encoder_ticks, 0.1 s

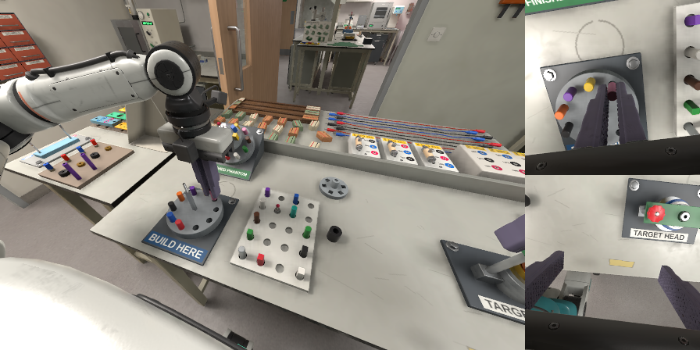R joints 128 59 -89 114 -57 111 -118, 334 -262 203, 0 0 -100, 0 -100 0, 128. L joints 100 61 -83 122 102 -100 66, 369 249 64, 0 0 -100, 5 -100 0, 11. Torso joints 308. Base. Head 21 43. Camera 147 30 382, 68 27 -68, 36 -93 0
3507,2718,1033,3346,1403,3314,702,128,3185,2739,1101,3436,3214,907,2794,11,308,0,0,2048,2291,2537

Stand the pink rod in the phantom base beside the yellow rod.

3507,2718,1033,3346,1403,3314,702,128,3180,2740,1099,3438,3208,912,2794,6,308,0,0,2048,2291,2537
